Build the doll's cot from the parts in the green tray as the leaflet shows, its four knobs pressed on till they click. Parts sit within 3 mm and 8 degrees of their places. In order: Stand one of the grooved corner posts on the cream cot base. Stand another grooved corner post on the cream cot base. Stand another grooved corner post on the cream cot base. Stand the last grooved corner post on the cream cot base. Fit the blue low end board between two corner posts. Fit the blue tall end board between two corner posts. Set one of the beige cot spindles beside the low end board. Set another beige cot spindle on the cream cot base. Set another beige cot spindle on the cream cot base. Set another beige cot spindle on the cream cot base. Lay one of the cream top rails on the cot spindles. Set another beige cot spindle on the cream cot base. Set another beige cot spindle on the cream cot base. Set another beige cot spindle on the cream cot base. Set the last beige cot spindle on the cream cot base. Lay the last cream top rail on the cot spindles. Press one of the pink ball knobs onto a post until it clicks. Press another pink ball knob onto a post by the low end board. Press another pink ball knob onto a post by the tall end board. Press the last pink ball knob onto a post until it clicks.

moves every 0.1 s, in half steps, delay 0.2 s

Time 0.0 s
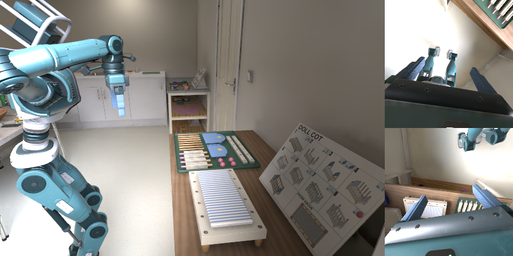C521 R433554437499600501451499587110e393513375 L408550524499600500549500413110e367503585

hold
R500502500 L500502500
Re500494498 Le502496502
Re500486498 Le504488504
Re500480496 Le504484504
Re498476498 Le504482504
Re498470498 Le504480506
Re498466498 Le506478506
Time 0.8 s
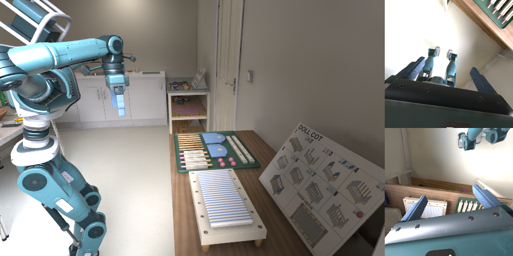C521 R433554437499600501452499587110e393509374 L408550524499600500549500413110e367500586

Re500468498 Le506480504
R500500502e500472500 L500500500e504484504
Re500478500 Le502486502
R500498500 L500498500
hold
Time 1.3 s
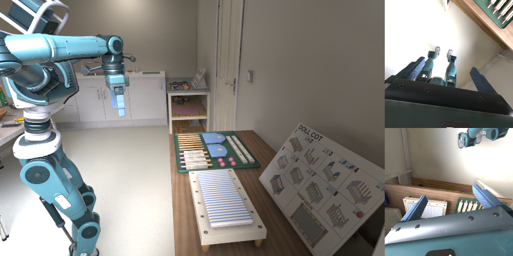C521 R433554437499600501452499588110e392501374 L408550524499600500549500413110e369495587

hold
hold
hold
B501499499
B505497495
B511492489
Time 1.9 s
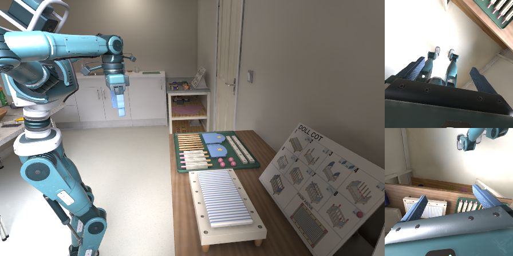C521 R433554437499600501452499588110e392501374 L408550524499600500549500413110e369495587

B519486482
B526480475
B533476469
B538472463
B543468458
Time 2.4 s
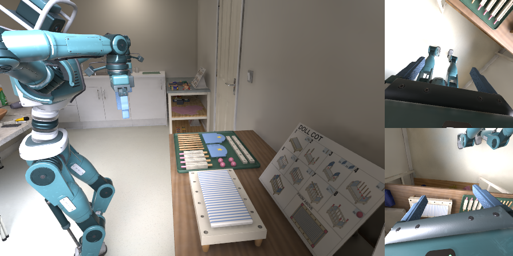C521 R443554427500600501458499591110e397501367 L424550516500600500542500409110e389495582

B546464454
B549462452
B551461450
B552460449
B552460449
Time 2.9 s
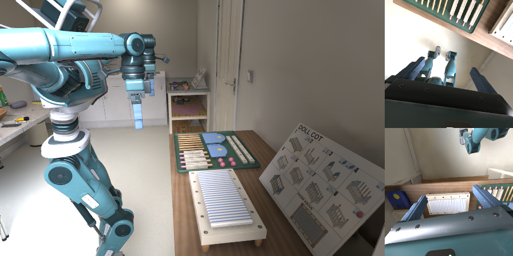C521 R460554405500600501473499596110e405501355 L455550496499600500528500404110e425495568

B550461450
B548463452
B545466455
B541469460
B536473465
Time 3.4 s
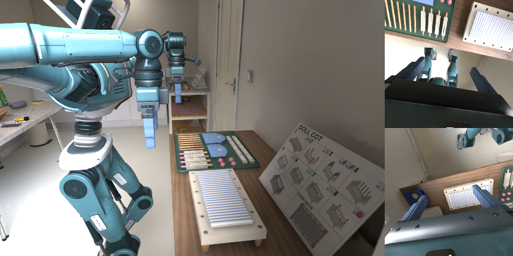C521 R477554373500600501492499600110e413501333 L490550463499600500508500400110e480495537

B531477470
B524482476
B517487483
B510493491
hold
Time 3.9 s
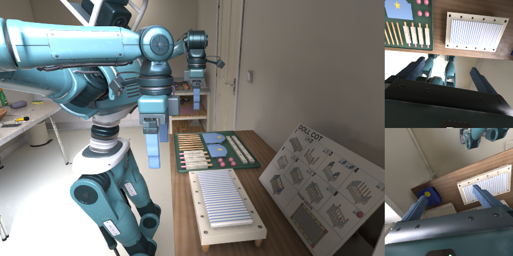C521 R483554356500600501502499600110e415501323 L505550444499600500498500400110e501495520

hold
hold
hold
hold
hold
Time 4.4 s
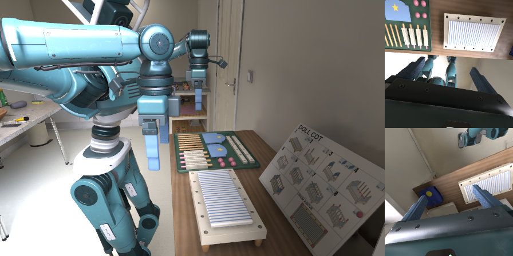C521 R483554355500600501503499600110e416501321 L506550442499600500497500400110e504495517

R500500500
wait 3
R500500500500502500500
R502500502502504500500
R502500504502508498500
R504502504502512498500e502508498
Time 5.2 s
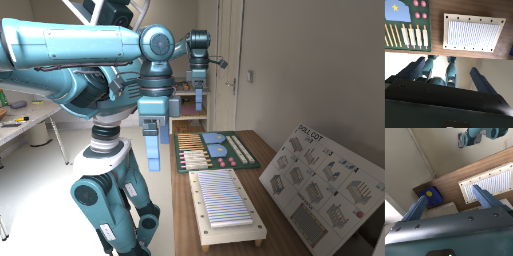C521 R483554354500600501504499600110e416501321 L506550442499600500497500400110e504495517

R506502504504516498500
R508502506506522498500e504512496
R508502508506526498500e502514494
R510502508506528498500e506514494
R512502510508530498500e508512496
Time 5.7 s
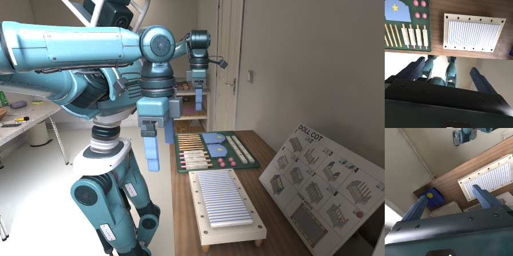C521 R484554355501600504516496599110e416503321 L506550442499600500497500400110e504495517

R514504512510534498500e506518494
R513502514512538498500e506516496
R515502515512542500500e508518494
R515502517514546500500e510518496
R517502517514548502500e510520494
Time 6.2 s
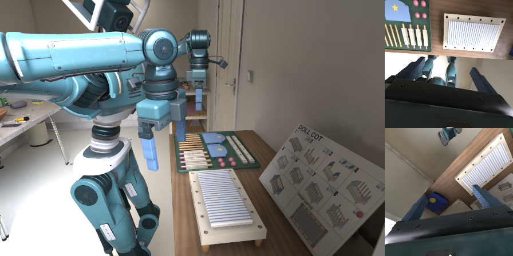C521 R488555359505599512548487587110e418508319 L506550442499600500497500400110e504495517

R519500519516550503500e512522494
R521500521518552505500e514524495
R521500523518554507500e516524495
R521500525520554509500e516526495
R523498527520556509500
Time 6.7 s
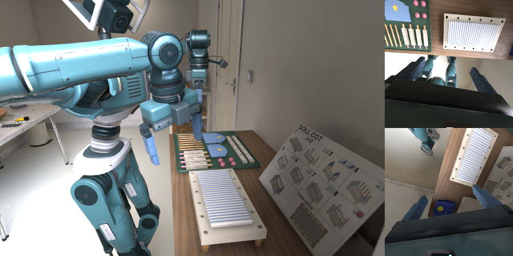C521 R493555364510597523582479553110e422514317 L506550442499600500497500400110e504495517

R523496527522558513500
R523496529523560515500
R525496531523560517500
R525494531523560519500
R525492531523560521500
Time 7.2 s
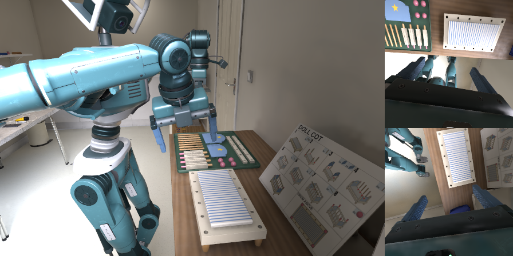C521 R499554371514593535599485500110e427519316 L506550442499600500497500400110e504495517

R525490533525560523500
R525490535525560525500e528520499
R523490537525560527500e528512503 Le500496500
R523490537525558529500e528512501
R523488537525556531500e530516501
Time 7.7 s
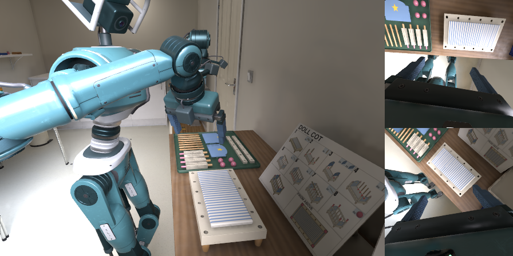C521 R505552378517587546587508452110e434525317 L506550442499600500497500400110e504495517

R523486537525556533500e532510503
R521484539525554535500
R519484539525554535500
R519486539523552537500
R517486539523548537500
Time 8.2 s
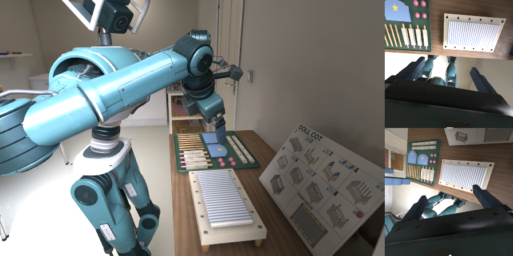C521 R511549388518581556545544422110e442528318 L506550442499600500497500400110e504495517

R515484539521546537500e530502507
R515484537521546539500e530498509
R515482537519544539500e532500509
R513484536519542537500
R511486534517540537500
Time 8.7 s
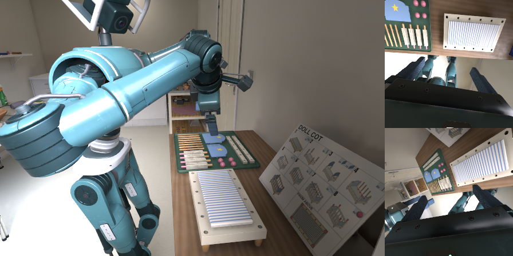C521 R516544399517574565485567427110e453530320 L506550442500600500497500400110e504495517

R511486534515538537500
R509486532515536535500
R507486530513534534500
R507486530513530532500e522492509
R507486528511528530500e524488511
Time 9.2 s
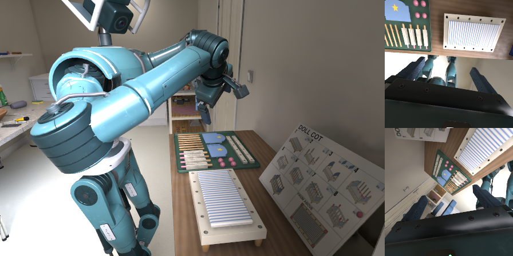C521 R518540408516570569440563450110e460530323 L506550442499600500497500400110e504495517

R505488526509526530500
R503488524509524528500
R503490522509524524500
R503492520507522522500
R501492518505518520500
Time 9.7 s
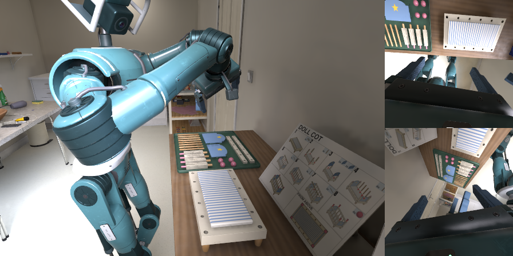C521 R520537415514568572415546473110e466528326 L506550442499600500497500400110e504495517

R501492516505514518500
R502494514505512516500
R502496512504512514500
R502496510502510510500
R502496506502506508500
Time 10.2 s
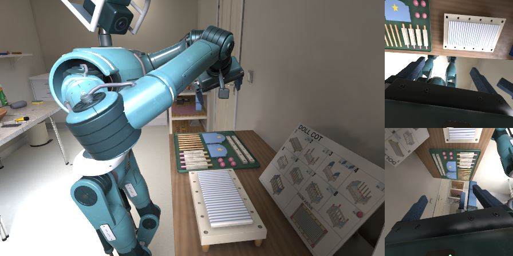C521 R520535419512566574406532487110e468528327 L506550442499600500497500400110e504495517

R500498504
R500500502500502502500
hold
hold
L500518510500498502460
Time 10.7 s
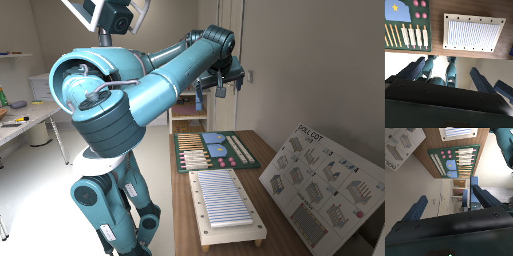C521 R521535421512566574404526493110e470527328 L506550442499600500497500400110e504495517

L501538522500498506460
L503562536500496510460
L502580546500496512460
L502592552500494514460
L502596554499494516460e502554550
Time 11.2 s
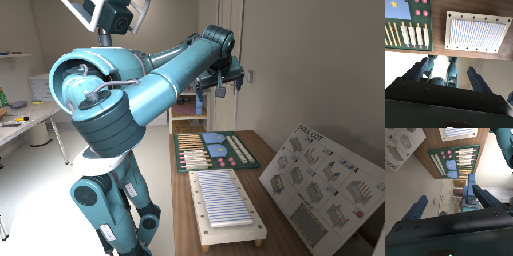C521 R521535421512566574404526493110e470527328 L506560448494600500500500400086e505503523

L502596554499494516461
L502596554500494514500
L502596554500494514500
L504594554500494514500
L504594554500494514500
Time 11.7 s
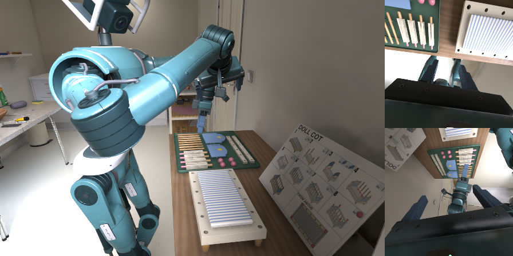C521 R521535421512567574404526493110e470527328 L507586462481598499505500400041e505518536

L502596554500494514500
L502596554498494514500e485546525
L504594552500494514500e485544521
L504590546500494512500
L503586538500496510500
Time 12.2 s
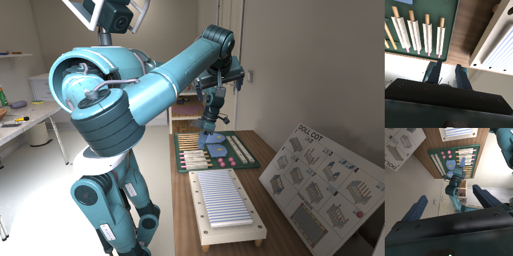C521 R521535421512566574404526493110e470526328 L507609475469595497510500400033e502530543

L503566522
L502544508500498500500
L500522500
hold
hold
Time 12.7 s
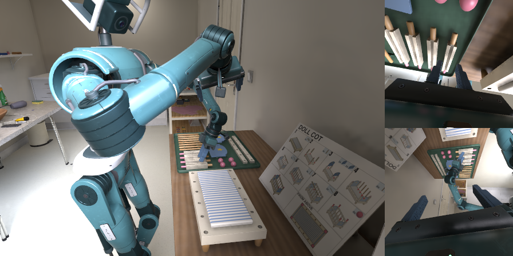C521 R521535421512566574404526493110e470527328 L508629483462592495514501401033e499541544

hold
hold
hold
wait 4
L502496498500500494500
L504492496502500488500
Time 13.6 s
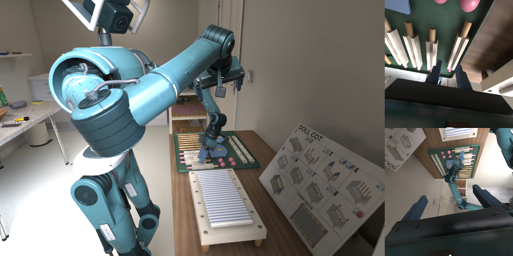C521 R521535421512566574404526493110e470527328 L508629483462592495514500401033e499541544

L506486494503500480500
L506480494505500474500
L508476494505502470500
L510478492505502468500
L510490490505500470500
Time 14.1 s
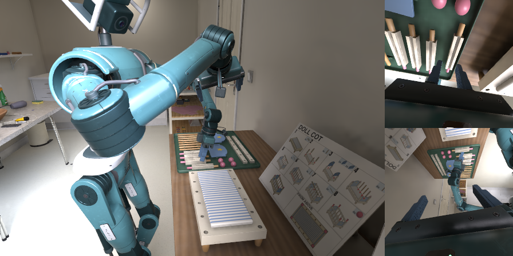C521 R521535421512566574404526493110e470527328 L509626482478598498514501401033e499538545

L506504492505500476500
L504518496502500486500
L502524500e504504490
L500518502e502504494
L500506500
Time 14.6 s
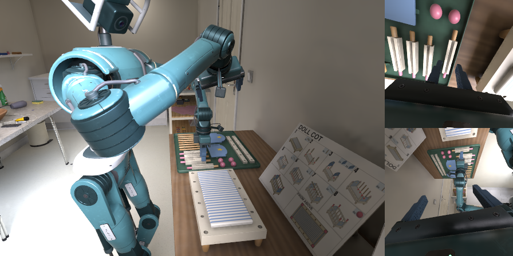C521 R521535421512566574404526493110e470527328 L511626480499600501513502401033e500535545

hold
hold
hold
L500512500500500498500
L500524500502500498500
L498528500
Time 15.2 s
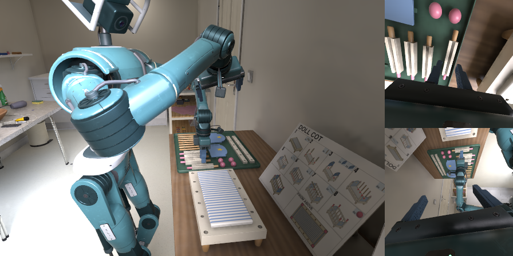C521 R521535421512566574404526493110e470527328 L511628480499600501513501401033e501536544

L498526500
L500524500
L500520500
L500512500
hold
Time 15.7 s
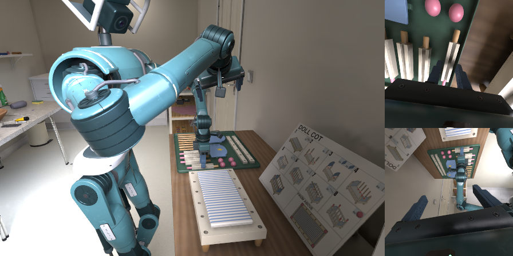C521 R521535421512567574404526493110e470527328 L511635480499600502513502401033e501540542

hold
L500500500500500500467
hold
hold
hold
hold
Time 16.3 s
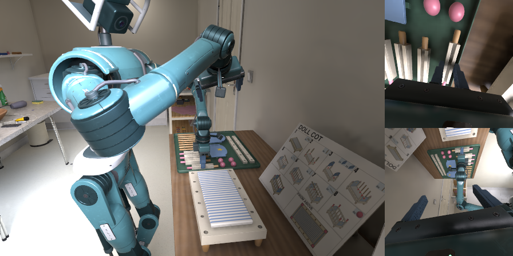C521 R521535421512566574404526493110e470527328 L511636480499600502513502401021e501540541

hold
R500502500502500500460 L500496500
R504512504502496496460 L500478500
R510526510504490492460 L502458498500498500500
R515544517508482490460 L504442492496490498500
R519560521510476486460 L506438486492480496500
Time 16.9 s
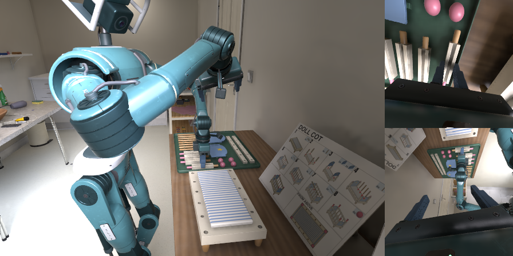C521 R521536422512565575404528491092e470528328 L511632480499600502513502401021e501538543

R521568523511474482460 L509446482488472494500
R523572525513474480466 L511460478486468492500
R523572527513472480500 L513468476484466491500
R523572525513472482500 L515468477484464491500
R521568523511474482500 L513468478484464491500
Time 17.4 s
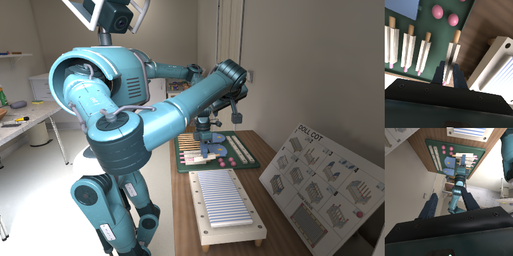C521 R527553427504556583413543475047e473540332 L513619476506600494535492407021e499534547

R517560521511478484500 L513468478484464491500
R513544514508484488500 L513466476484466491500e498494504
R510528508504490492500 L513466478484466491500
R504514504502494496500 L513466476484464491500
R500506502500498498500 L515466479484464491500
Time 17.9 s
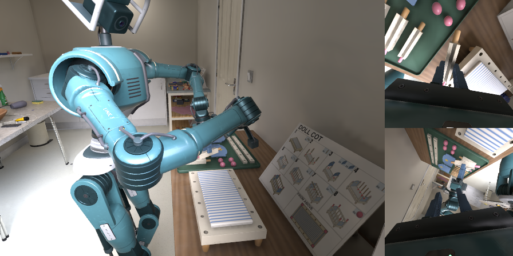C521 R532568432495548587426557464036e477550339 L517610470518597483562476425021e498533549

L515466479484466491500
L513468478484466491500
L513466478484464491500
L515466481484464491500
L515466481484464491500
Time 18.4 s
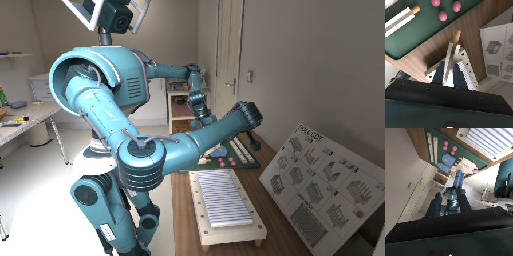C521 R532569433494548587427558463036e477550339 L520601464532592478579461453021e498534549

L515466481484466491500
L513466478484466491500
L513466480486464492500e513504476
L513466480486464490500e515502473
R500500500 L515466483484464489500e515500471
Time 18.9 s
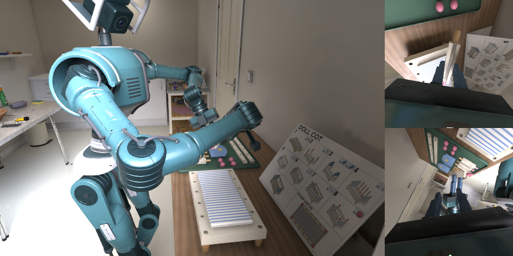C521 R532569433494548587427558463036e477550339 L524593459545586477586451483021e499536546

L515466483484464491500e515502469
L515466483484466491500
L513466482486466492500
L511470484488470492500
L508478488490476494500
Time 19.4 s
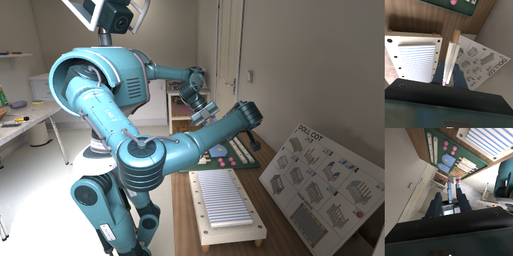C521 R532569433494548587427558463036e477550339 L528583454560579484580444522021e504537536

L504486492492484496500
hold
hold
L500500500
hold
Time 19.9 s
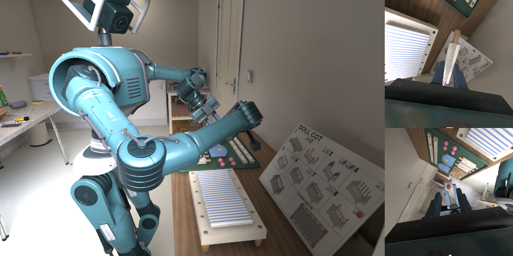C521 R532569433494548587427558463036e477550339 L530579452565575489573443538021e505538532

hold
R499510516500502502500
R497520532
R495524540500502502500
R497524540500504500500
R497522536
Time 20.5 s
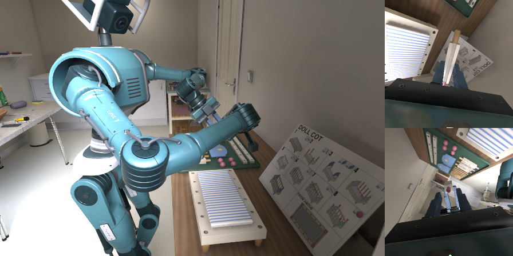C521 R532572437494548587426557464036e478552341 L530579452565575489573443538021e505538532

R497516528
R499508516
hold
hold
R500500500500500500464
